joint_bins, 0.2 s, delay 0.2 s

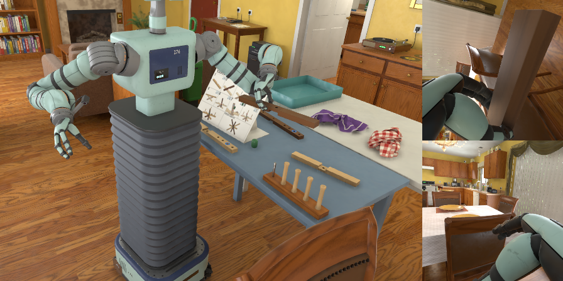R joints -47 37 42 144 47 -47 88, 274 -473 1110, 71 23 -66, 52 -81 28, 81, tips 13 -10 103, 18 89 104, 3 90 105. L joints 36 36 -6 123 102 -112 -11, 452 160 1151, 53 2 -85, -4 100 0, 30, tips 13 -16 104, 19 -58 105, 6 -58 105. Torso joints 357. Base. Camera 1131 -801 1606, -62 63 -47, 69 72 5

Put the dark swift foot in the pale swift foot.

129 128 128 128 128 127 129 255 128 128 128 128 128 128 128 128 128 128 128 128 127 128 128 127 48 128 128 128 128 128 128 128 128 128 128 129 128 128
